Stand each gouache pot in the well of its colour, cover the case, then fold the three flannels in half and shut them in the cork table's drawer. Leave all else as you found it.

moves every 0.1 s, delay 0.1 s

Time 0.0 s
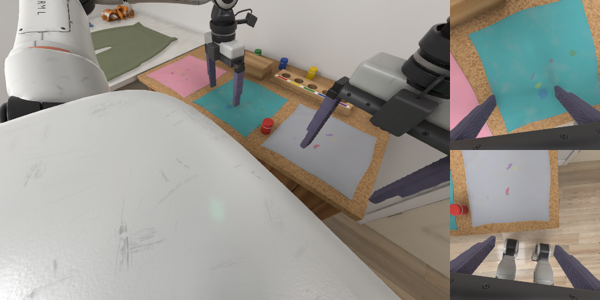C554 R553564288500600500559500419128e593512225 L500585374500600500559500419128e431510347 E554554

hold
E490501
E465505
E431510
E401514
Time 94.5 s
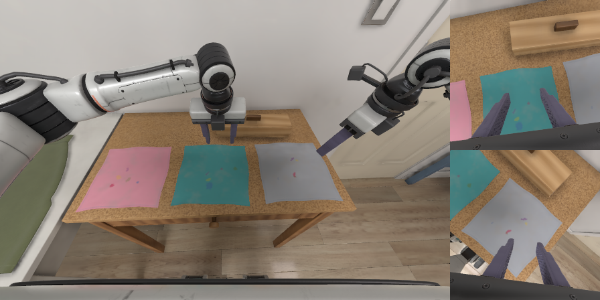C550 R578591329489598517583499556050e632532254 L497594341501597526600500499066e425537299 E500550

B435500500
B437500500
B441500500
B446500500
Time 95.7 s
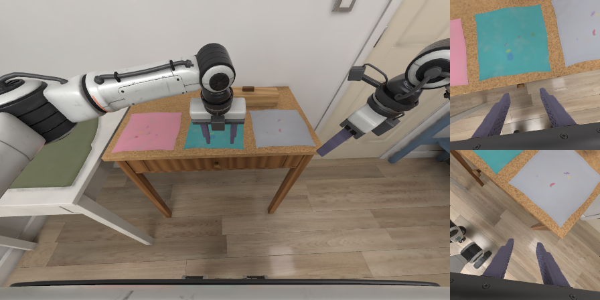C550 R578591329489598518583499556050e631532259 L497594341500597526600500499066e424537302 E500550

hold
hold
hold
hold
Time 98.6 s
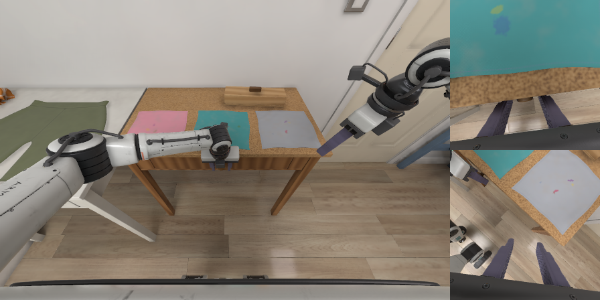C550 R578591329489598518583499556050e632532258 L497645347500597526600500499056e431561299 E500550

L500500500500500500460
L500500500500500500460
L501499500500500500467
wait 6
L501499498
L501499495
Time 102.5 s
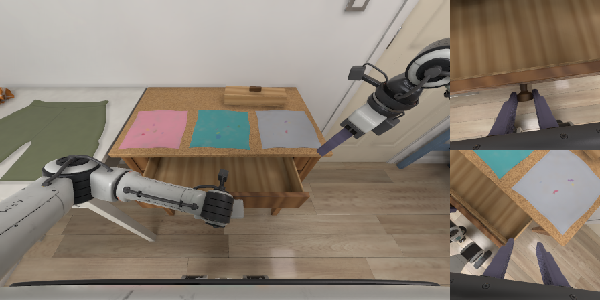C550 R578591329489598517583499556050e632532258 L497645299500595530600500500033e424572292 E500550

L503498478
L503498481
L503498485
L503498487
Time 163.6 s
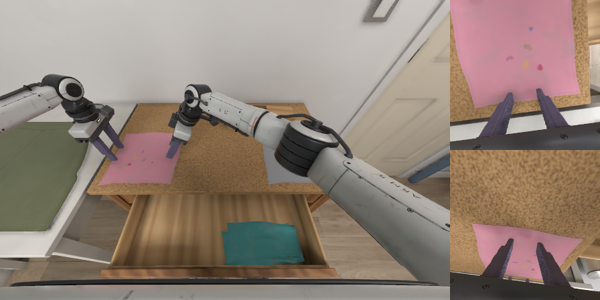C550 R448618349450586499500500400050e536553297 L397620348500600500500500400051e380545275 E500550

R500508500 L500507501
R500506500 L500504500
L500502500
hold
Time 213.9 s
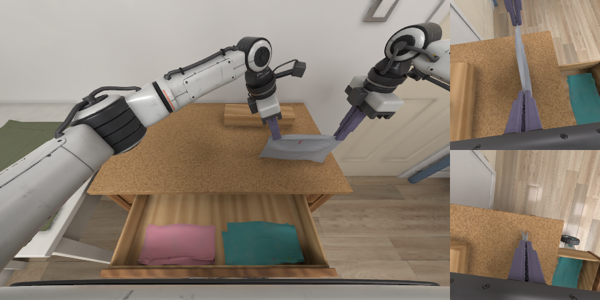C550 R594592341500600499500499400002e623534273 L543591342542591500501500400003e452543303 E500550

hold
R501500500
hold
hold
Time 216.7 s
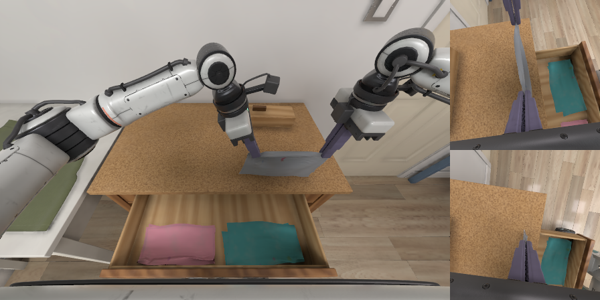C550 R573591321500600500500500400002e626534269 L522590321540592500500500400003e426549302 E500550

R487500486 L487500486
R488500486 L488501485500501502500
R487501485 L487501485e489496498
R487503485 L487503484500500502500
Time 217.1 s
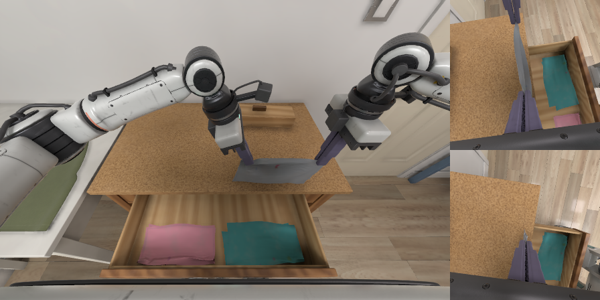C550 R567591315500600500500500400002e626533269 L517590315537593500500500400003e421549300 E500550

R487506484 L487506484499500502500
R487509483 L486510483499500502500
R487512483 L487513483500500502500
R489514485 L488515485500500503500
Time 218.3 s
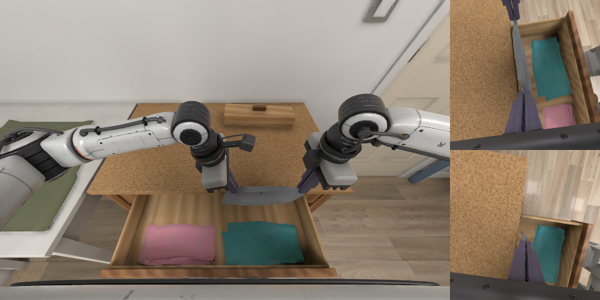C550 R558611304500600500500500400002e625541269 L508610304531595500500500400003e413558295 E500550

R500521500e501503499 L500521501
R500519501e499507500 L500519501
R501517501 L500516501
R500513501 L499513500
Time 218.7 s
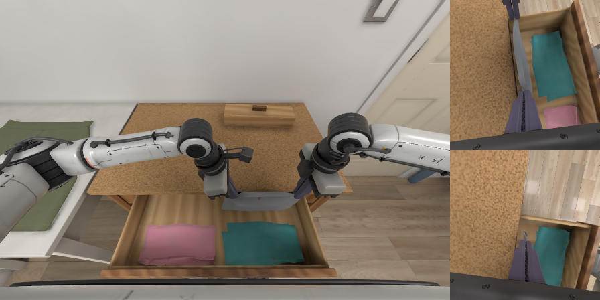C550 R558620304500600500500500400002e625544269 L508619304531595500500500400003e413562294 E500550

R500508501 L499509500
R501505500 L500505500
L500502501
hold
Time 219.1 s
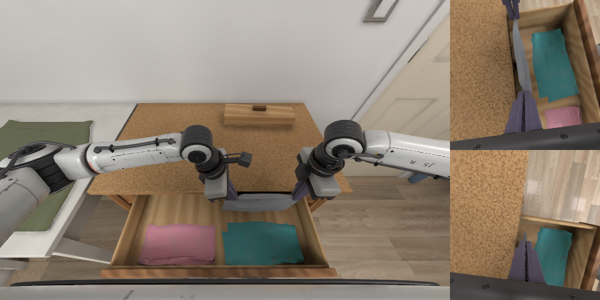C550 R558623304500600500500500400002e624545269 L508622304531595500500500400003e413563293 E500550

R500500500
hold
hold
R500501500 L500501499
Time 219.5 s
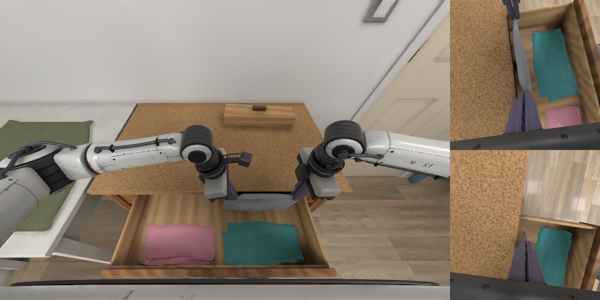C550 R558623304500600500500500400002e624545269 L508622304531595500500500400003e413563293 E500550

R500503499 L500503498
R500505498 L500505497
R500507497 L500506496500500501500
R500508495 L500508494
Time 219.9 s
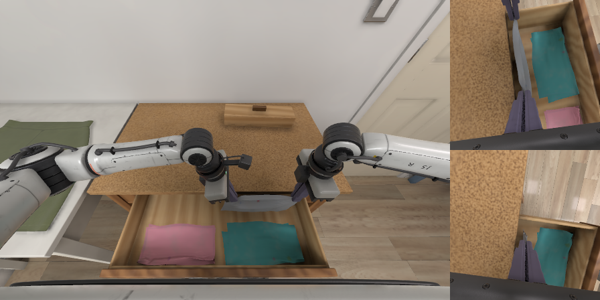C550 R558625303500600500500500400002e624546269 L508624303531595500500500400003e413564293 E500550

R501508492 L500508492
R501507490 L500507490
R500506488 L499507488
R500506487 L499507487
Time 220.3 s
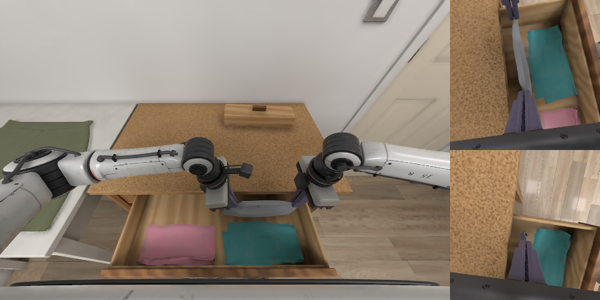C550 R558628299500600500500500400002e625547267 L508627299530595500500500400003e413567292 E500550

R500506486 L500506487
R501506487 L500506487
R501507487 L500506487499500500500
R500507488 L500506488
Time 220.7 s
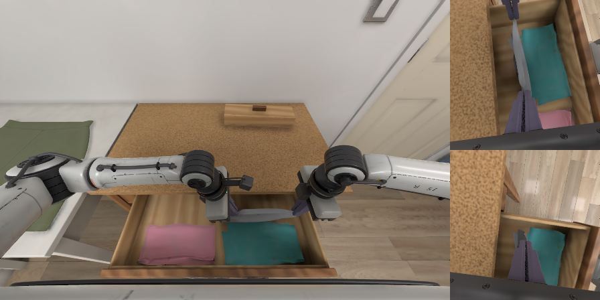C550 R559631293500600500500500400002e627548265 L508630293531595500500500400003e413569290 E500550

R500506488 L500506487
R500506488 L500506487
R500506487 L500507488
R501506488 L500507488
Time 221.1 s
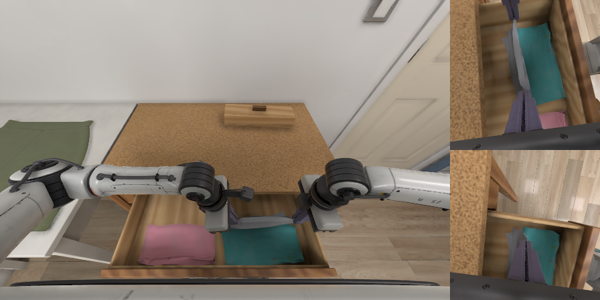C550 R558634288500600500500500400002e627550263 L508633288531595500500500400003e413571289 E500550

R501507488 L500507488
R500508489 L500507489
R500508489 L500508489
R500508489 L500509489
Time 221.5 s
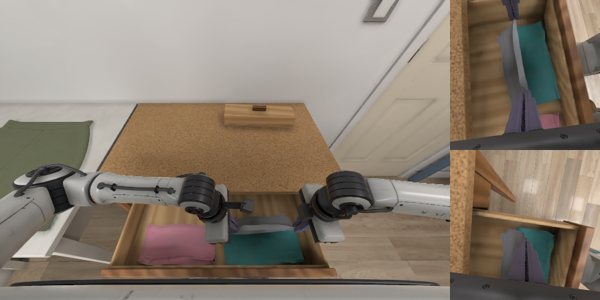C550 R558637283500600500500500400002e628551261 L509636283531595500500500400003e413574287 E500550

R500509490 L500509489
R501510490 L500509490
R501510490 L500510490
R500510490 L500510490
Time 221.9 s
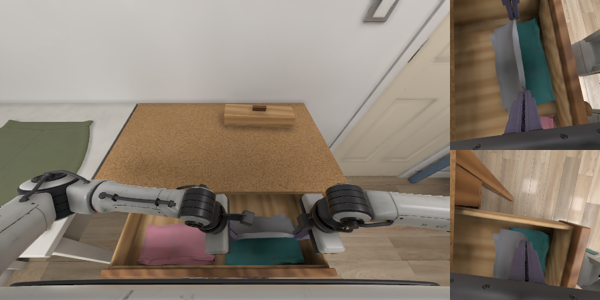C550 R559641278500600500500500400002e628553259 L509640278531595500500500400003e413577285 E500550

R500510491 L500510491
R500511491 L499511491e501503498
R501511491 L499512492
R501510491 L500510492
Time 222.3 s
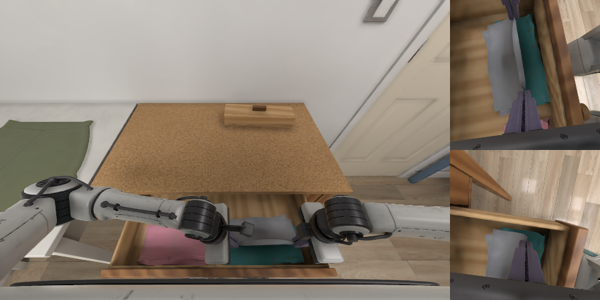C550 R559646274500600500500500400002e628555258 L509645274531595500500500400003e413579283 E500550

R500509491e500502499 L500509490
R500508490e501501499 L500508489
R501507490 L500507490
R501505490 L500505491
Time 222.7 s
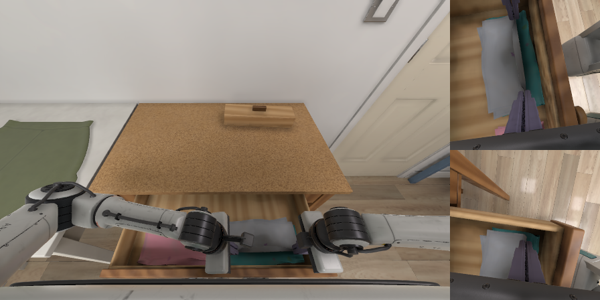C550 R559650270500600500500500400002e628556257 L509649270531595500500500400003e414582281 E500550

R500503492 L500503491
R500502494 L499502494
L499501496
R500501499 L500501498
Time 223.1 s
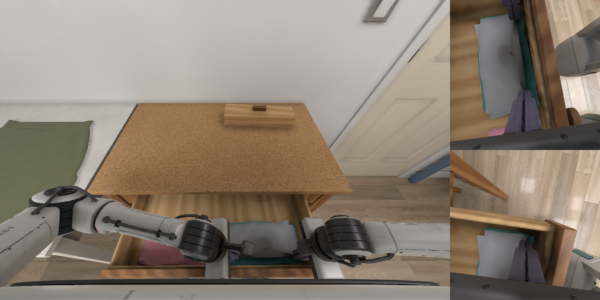C550 R559651267500600500500500400002e628557256 L509650267531595500500500400003e414583280 E500550

hold
hold
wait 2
R501499501501500500510 L500500501500500500510
R501499502 L500500502
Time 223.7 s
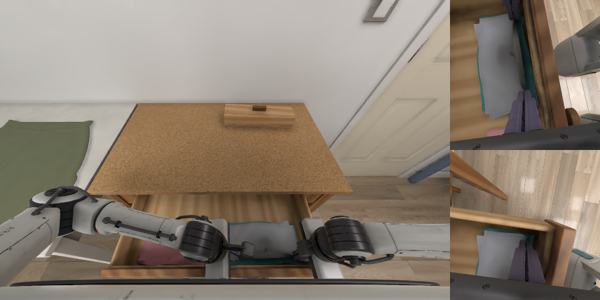C550 R559651267500600500500500400002e629557256 L509650267531595500500500400003e414583280 E500550

R500499502 L499499503
R500499502500501500506 L500499503500500500511
R500499502 L500499502
R500500502 L500499502
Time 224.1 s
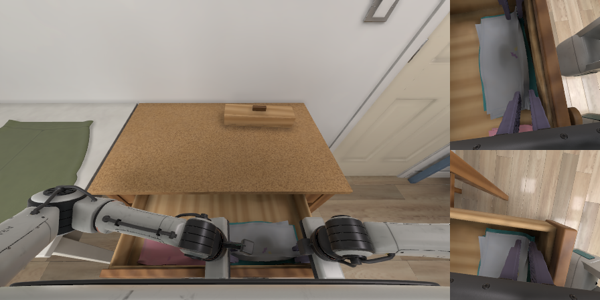C550 R559650268500600501499501400018e629557256 L509649268531595500500500400018e414583281 E500550

R500500502
hold
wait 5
R500499499 L500499500
R500497499 L500498500
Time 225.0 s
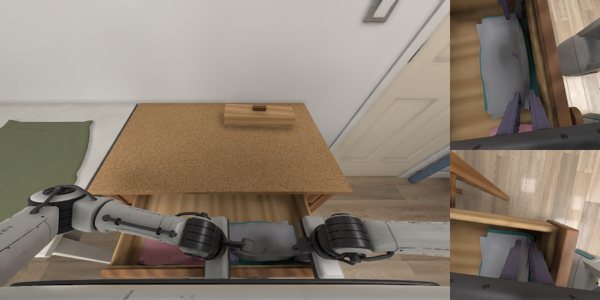C550 R559650269500600501499501400018e629557256 L509649268531595500500500400018e414582281 E500550

R500495500 L500495501501500500500
R500493501 L501492501
R499489502500499500500 L501489502
R499486503 L500486503
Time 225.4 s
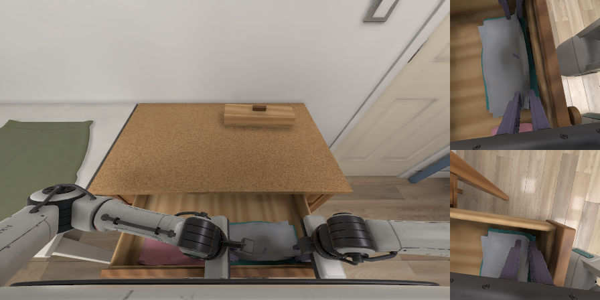C550 R559648269500600501500501400018e629555256 L509647269531595501500501400018e414582282 E500550

R500483505 L500484505
R500482507499500500507 L500482508500500500507
R500480514 L500479515
R500479521500500500514 L500478521500501500514
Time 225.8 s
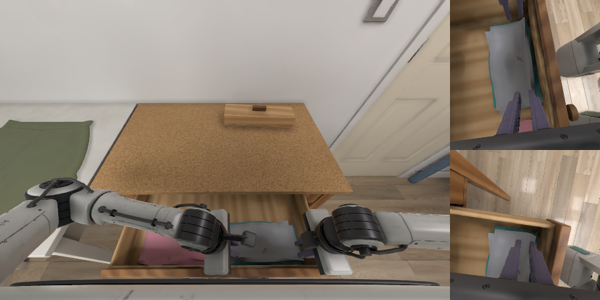C550 R559640271500600500500500400018e630552257 L509639272531595501500501400018e414578285 E500550

R500478523 L500478522500500500500
R500477521500500500507 L499478521500499501511
R503476519 L496477520500496503500
R506476518500500500507 L494476518499492505506
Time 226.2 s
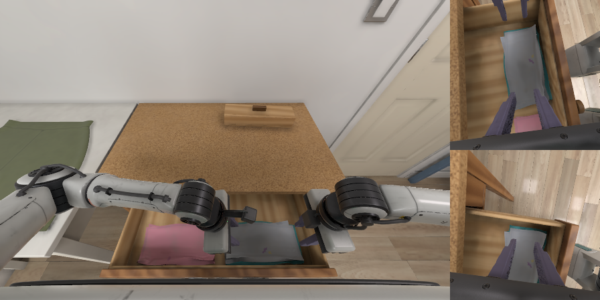C550 R559630281500600500500500400039e630547259 L508629281530595501501501400039e414571289 E500550

R508476516 L493477516499487507500
R509477515500500499504 L491479515500484509505
R510480512e503487498 L491483512500483508500
R510483510500500500500 L492488509500483506500
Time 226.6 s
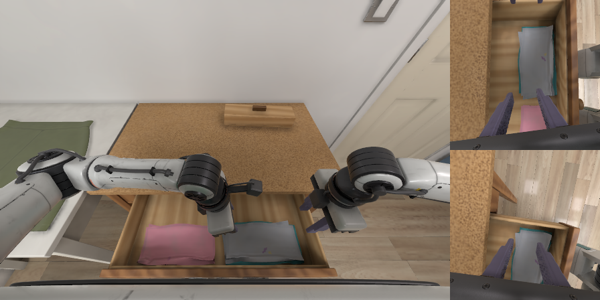C550 R562619288500600500500500400050e631542258 L505619288518598505521501402050e419566294 E500550

R508487508 L494494505500484503500
R507491505 L495498504501485501500
R506492504 L496500502501485501500
R506492504 L496500501501485500503
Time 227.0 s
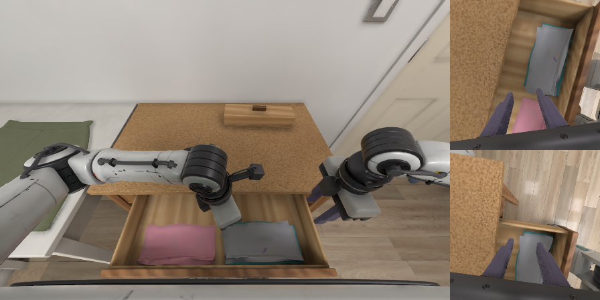C550 R566614291500600500500500400050e633539255 L502617291513599509544503410050e421566295 E500550

R506493504 L497500501501485500500
R506493504 L496501502501485500504e502501500
R506494504 L497500502501485500500e502499501
R506494503 L497500501501485500500e502496502
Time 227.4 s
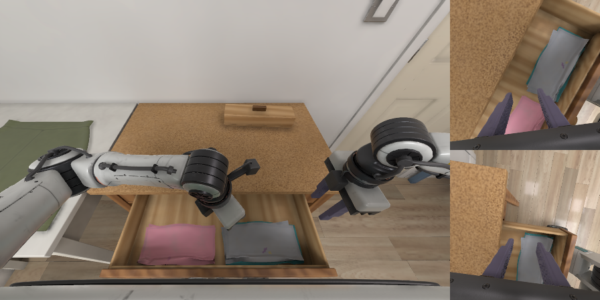C550 R569610293500600500500500400050e633538254 L501617291510599514564504423054e422567294 E500550

R505494502 L497500501501484500500e501491505
R505495503 L497500501501484499500e501490505
R505496503 L497500501501484499500e502494503
R505495502 L497500501501484499500e503494503
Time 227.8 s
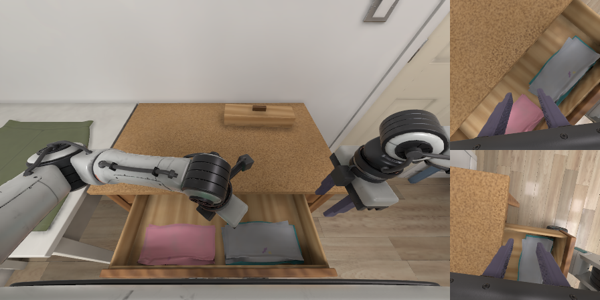C550 R571608294500600500500500400050e634537252 L499617292507598517581505441054e422564296 E500550

R505496502 L497500501501483499500e503491504
R504497502 L498500501501483499500
R504497502 L498500501501483499500e504495503
R504497501 L498500501502483498500e504490505
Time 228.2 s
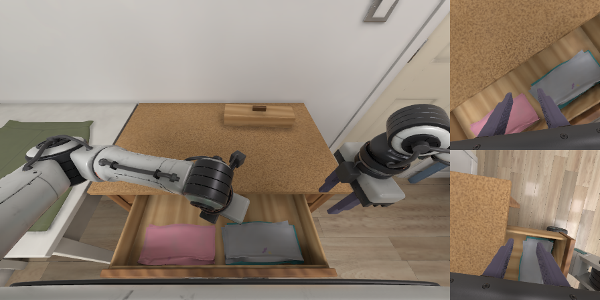C550 R573607295500600500500500400050e634537251 L498617292504598520593504464054e424561297 E500550

R503498501 L499500501502483498500e504488506
R502499501 L499500500502484498500e505489505
R502499500 L499500501502486498500
R502499500 L499500501501488498500
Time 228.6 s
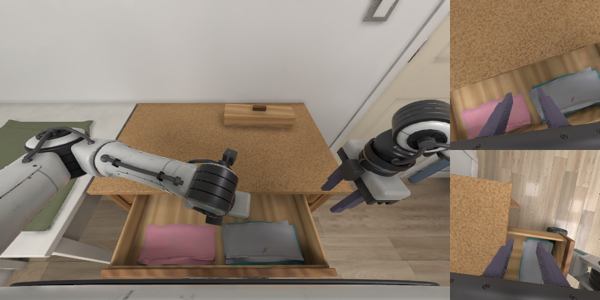C550 R574605295500600500500500400050e635536250 L497617293501597524599502488054e426557299 E500550

R501500500 L500500500501492499500e503498501
L500500500501495500500
Le501496502
hold
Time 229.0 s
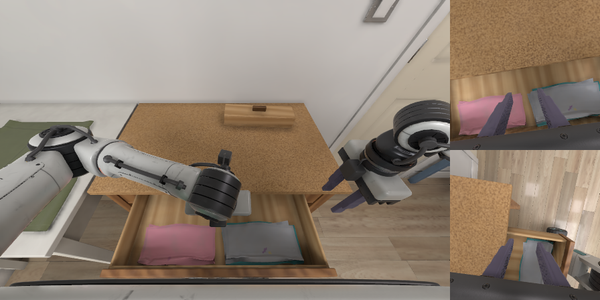C550 R575606295500600500500500400050e635536250 L497617293499597526600501500054e427557300 E500550

hold
hold
B496500500
B486500500
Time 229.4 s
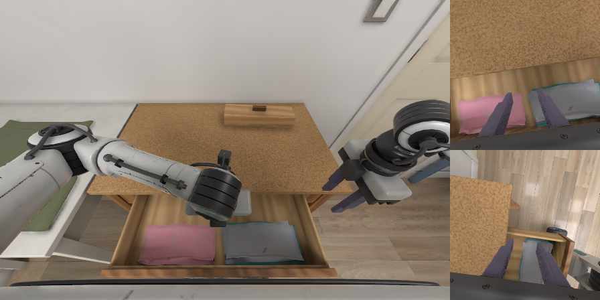C550 R575606295500600500500500400050e635536249 L497617293499597526600501500054e427556299 E500550

B472500500
B458500500
B448500499
B443500499
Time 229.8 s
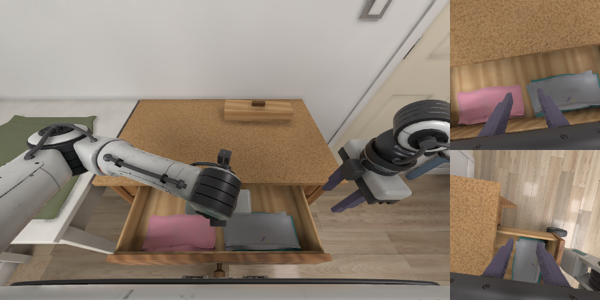C550 R575606295500600500500500400050e635536246 L497617293499597525600501500054e427556296 E500550

B442500500
B444500500
B451500500
B462500500
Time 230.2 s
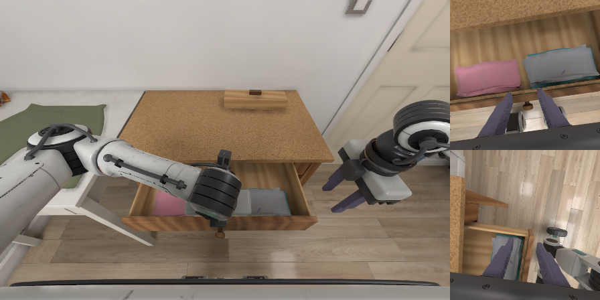C550 R575605295500600500500500400050e635536247 L497617293499597526600501500054e427556298 E500550

B475500500
B490500500
hold
hold
